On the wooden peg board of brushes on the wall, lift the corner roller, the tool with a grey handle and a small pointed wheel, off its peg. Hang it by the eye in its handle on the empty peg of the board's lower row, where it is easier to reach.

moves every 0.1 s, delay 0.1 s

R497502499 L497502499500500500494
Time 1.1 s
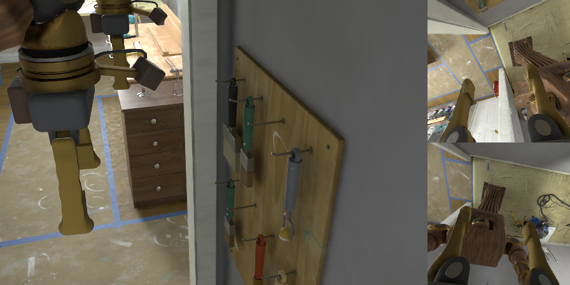C529 R471568344500600500517500401100e421546292 L460577456500600500517500401100e399546408

L501501496501500498500
L506503491501500496489
L516506481502499492500
L526509470503499487495
L535512461504498482500
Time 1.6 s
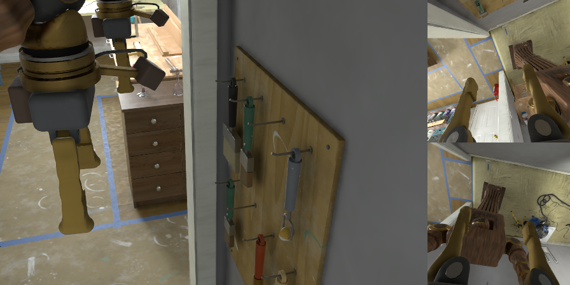C529 R471567344500600500517500401100e421546292 L463578452505600501518500402085e399545406

L540513456504498480494
L543514454504498479500
L544514454505498478495e516508466
L544515454505498478500e518511464
L544514453505498478494
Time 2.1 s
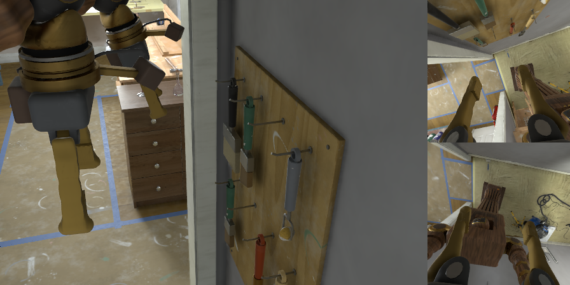C529 R471567344500600500517500401100e421546292 L481583435532594508521501402072e395545390

L543514453505498478500
L538512460503498480500
L524504474502499485500
L509496487
L499491495500500494500
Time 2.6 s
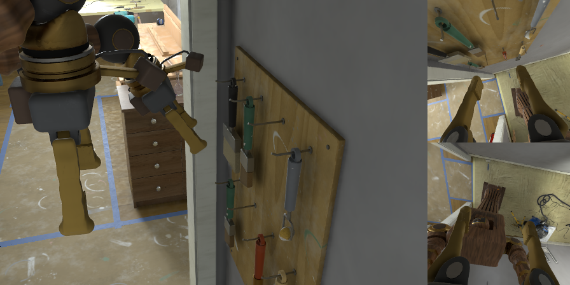C529 R471567344500600500517500401100e421547292 L497591420552584514524501403066e396549375

hold
hold
hold
L499493499501501496496
L506499500502502495492e518500518
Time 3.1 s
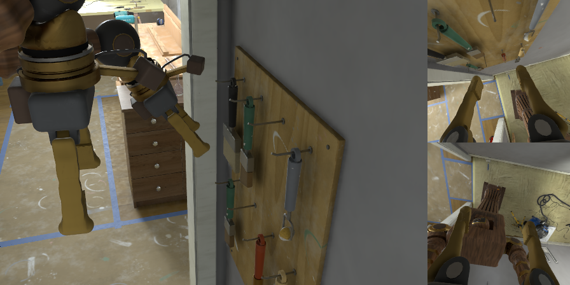C529 R471567344500600500517500401100e421547292 L499592419554583514524501403066e396549375

L516510503502503493500e521498531
L525520503502504492497e527498539
L532524494501505490500
L534526482501506489496
L531518466501508487500
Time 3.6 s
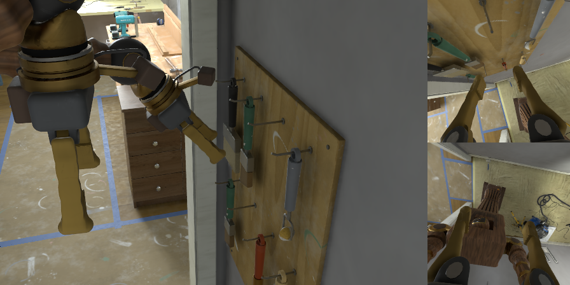C529 R471567344500600500517500401100e421546292 L506596420562578513520501402055e397547383

L526508454502508487496
L521502449502508487500
L517499450502508488497
L513499460501506490500
L509499471500505492500
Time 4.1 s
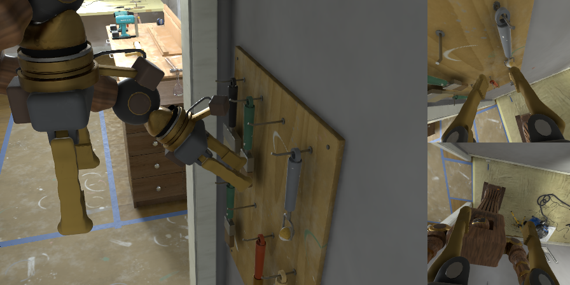C529 R471567344500600500517500401100e421546292 L519600401577564507508502400044e399547382

L504500484
hold
L498500498
hold
hold
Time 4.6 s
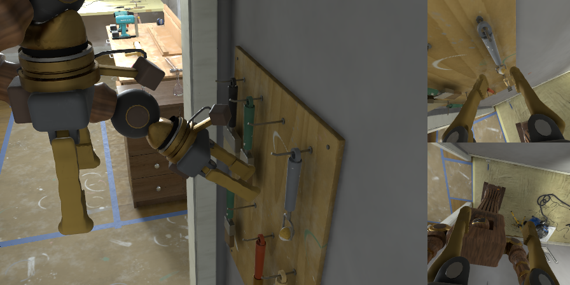C529 R471567344500600500517500401100e421546292 L521599396580560505505501400044e399547381

hold
hold
L496501500
hold
hold
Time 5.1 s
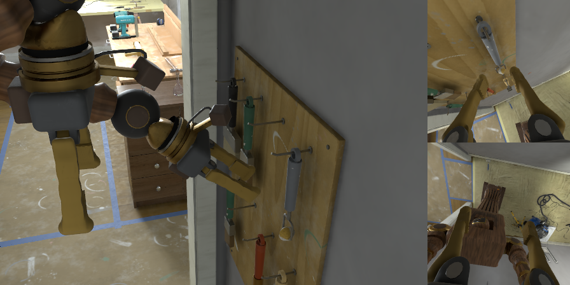C529 R471567344500600500517500401100e421546292 L521599396580560505505501400044e399547381

hold
L504501501
L511502501500500501500
L522504502499499502500
L529505503499499502500e554523507
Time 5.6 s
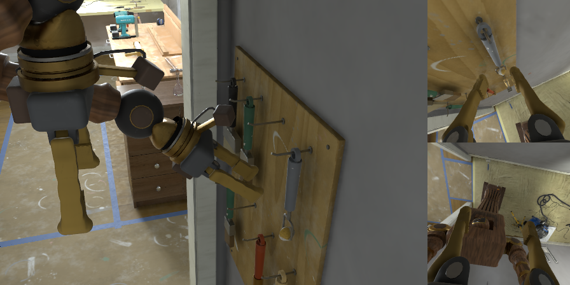C529 R471567344500600500517500401100e421546292 L523600396580560505505501400044e400548382

R498502498 L531505503499499502500e555525509
L528504503e552525512
L522502503e546524512
L517501501e541522512
L511500501e535520510
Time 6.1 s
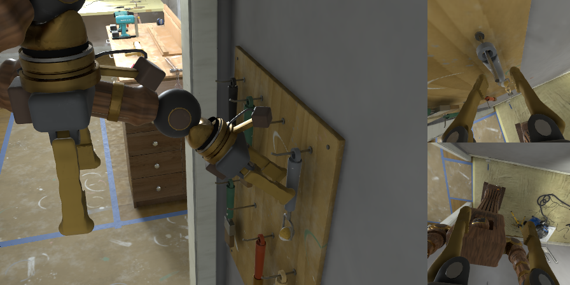C529 R471567344500600500517500401100e421546292 L536601397578563505506500400044e412553383

L507500501e531518507
hold
hold
hold
L497500500500500500460
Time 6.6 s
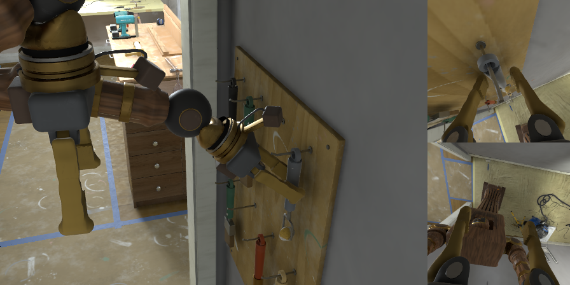C529 R471567344500600500517500401100e421546292 L539601397578562505506500400044e416555385

L497500500500500500460
L498500500500500500460
hold
hold
hold
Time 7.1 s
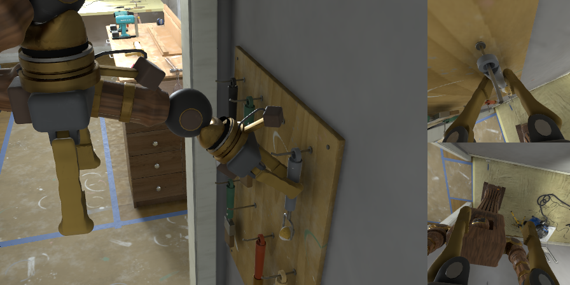C529 R471567344500600500517500401100e421546292 L539601397578562505506501400019e416555384

hold
hold
L493498499
L489496498
L482495496
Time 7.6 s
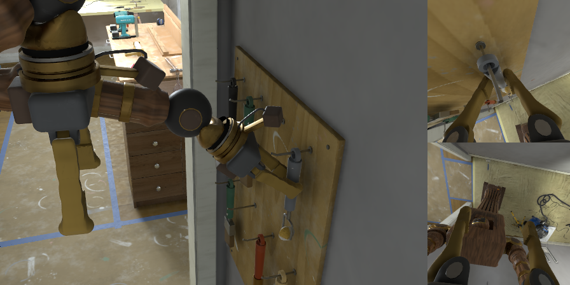C529 R471567344500600500517500401100e421546292 L539601397578562505506501400019e416555384

L477496494
L474497493
L472497493
L468498493
L463502495
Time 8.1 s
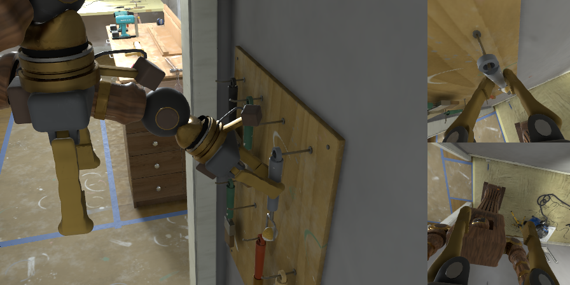C529 R471567344500600500517500401100e421546292 L530599395578562505506501400019e408551382

L465516507
L471532521
L479546533
L484552539
L486554540
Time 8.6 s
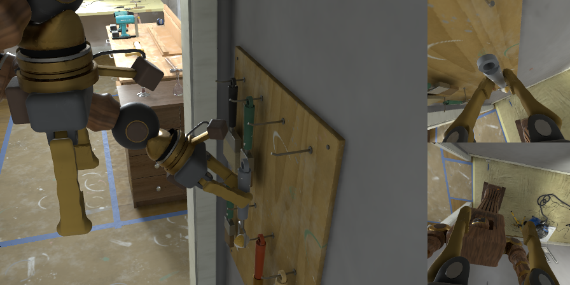C529 R471567344500600500517500401100e421546292 L519607399578562505506501400019e400547388

L486554540
L485554540
L486554541
L486555541499500500500
L487555541
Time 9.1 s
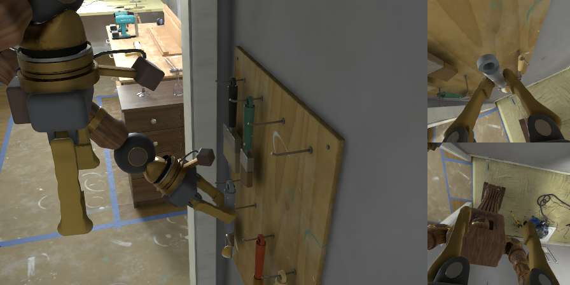C529 R471567344500600500517500401100e421546292 L514632417578562505505500400019e406549411

L486554541
L486554541
L486553540
L487551539
L492544535
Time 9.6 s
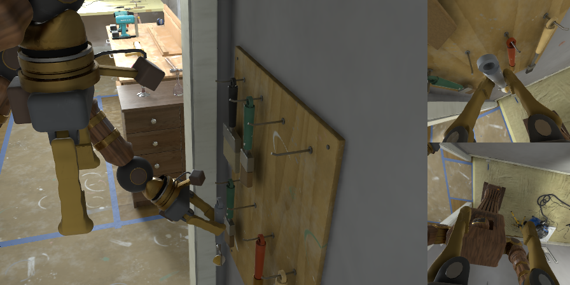C529 R471567344500600500517500401100e421546292 L509654434578562504505499400019e412561437

L498536530
L504523521
L506513512
L505505505
hold
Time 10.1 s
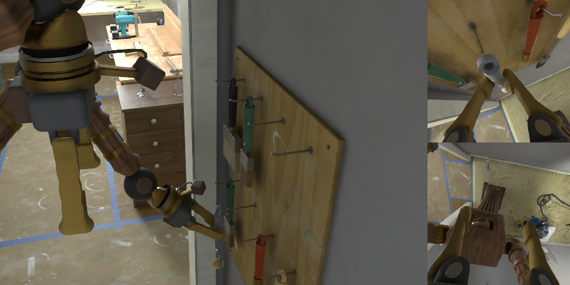C529 R471567344500600500517500401100e421546292 L510666444578562504505499400019e414573450

hold
hold
L501500501
L505500502
L508501504
L510502505
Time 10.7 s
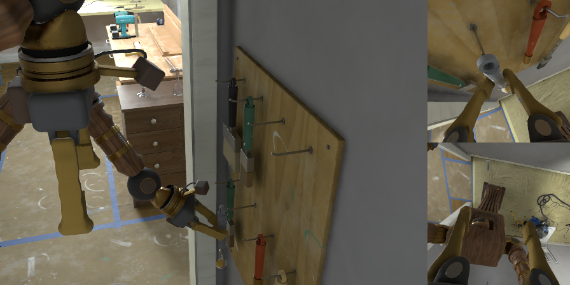C529 R471567344500600500517500401100e421546292 L512666445578562504505499400019e416574450

L511503505
L512502505
L513502504501500499500
L514501504
L514502504
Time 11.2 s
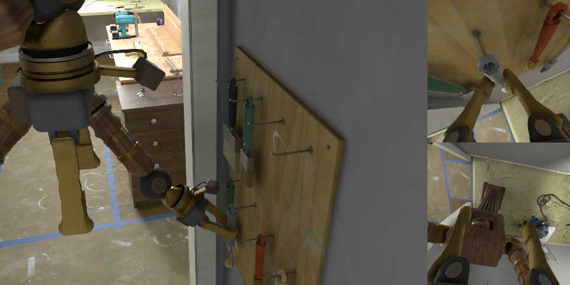C529 R471567344500600500517500401100e421546292 L518667447578562504505500400019e419576450

L512503504
L509504503
L505504502
hold
L499502501
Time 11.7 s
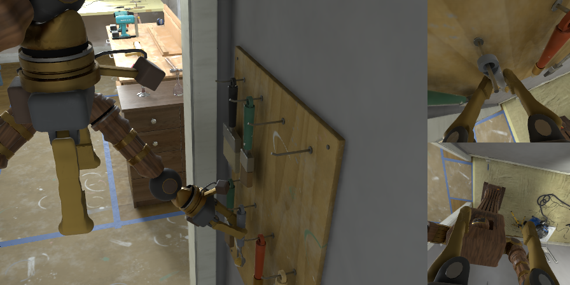C529 R471567344500600500517500401100e421546292 L523668448579562504505500400019e422579449

hold
hold
L498502500500500501525
hold
hold
hold
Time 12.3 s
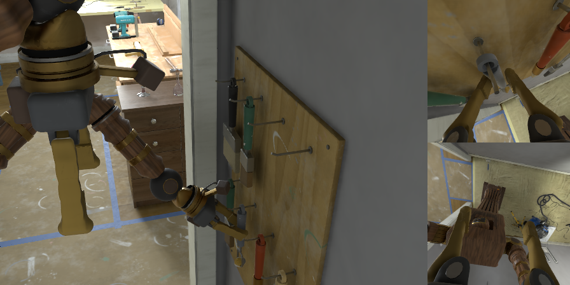C529 R471567344500600500517500401100e421546292 L523669448578562504505500400034e423580449

L496500501
L491500501
L485500500
L475500499
L467499498501500500536
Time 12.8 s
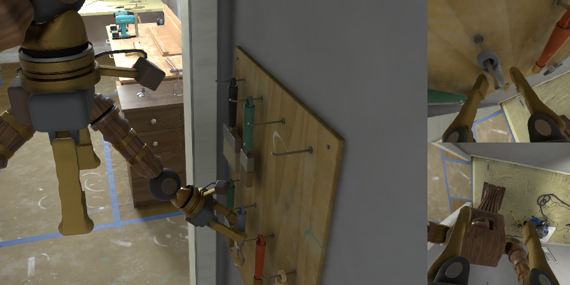C529 R471567344500600500517500401100e421546292 L522669448578562504505500400044e422579450

L457498498e487498510
L452498499e483497512
L451498499e481497512
L454498499e484496507
L463498499500500500500e491497503
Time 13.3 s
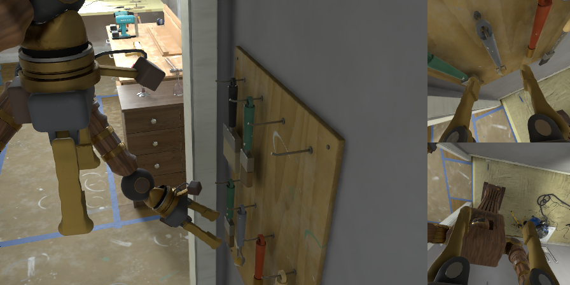C529 R471567344500600500517500401100e421546292 L506668447578562504505500400080e411575455

L474498499
L485499500
L492500500
hold
hold
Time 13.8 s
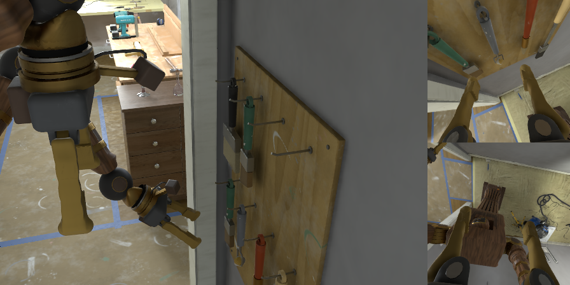C529 R471567344500600500517500401100e421546292 L496667446578562504505500400080e404573457

hold
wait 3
L498500502
hold
hold
hold
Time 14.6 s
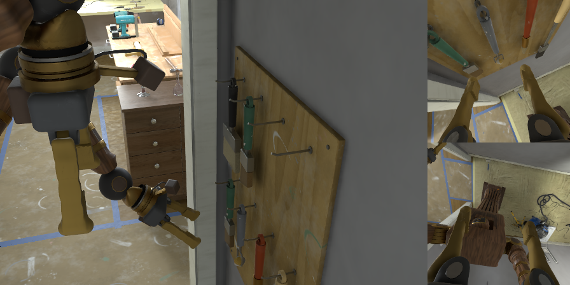C529 R471567344500600500517500401100e421546292 L496667447578562504505500400080e404573457

hold
hold
hold
hold
hold
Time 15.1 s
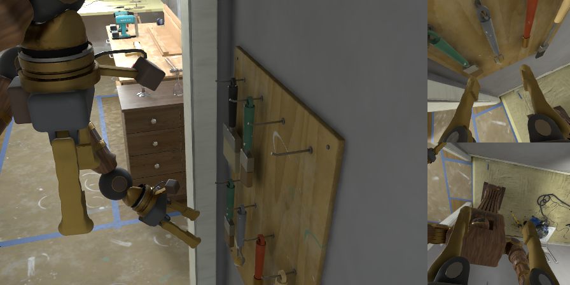C529 R471567344500600500517500401100e421546292 L496667447578562504505500400080e404573457

hold
hold
hold
hold
hold
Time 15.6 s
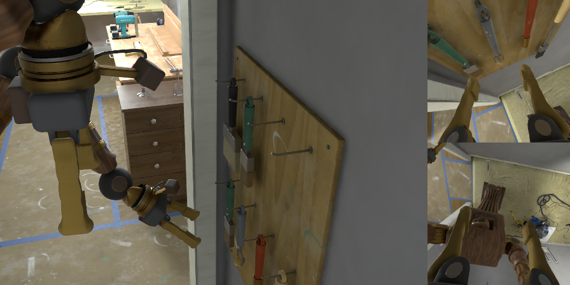C529 R471567344500600500517500401100e421546292 L496667447578562504505500400080e404573457

done
